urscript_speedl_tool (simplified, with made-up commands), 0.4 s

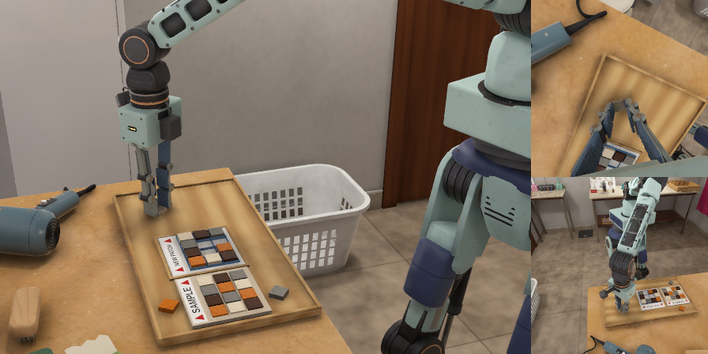R -188 616 1154, 0 100 0, 53 0 85, 25. Base. Camera 653, 0 44 90, 100 0 0

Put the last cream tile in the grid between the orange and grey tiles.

speedl(in_tool([0.000, 0.001, -0.014, 0.00, 0.00, 0.00]), a=5)
rq_move(219)
set_base([0.000, 0.000, 0.000])
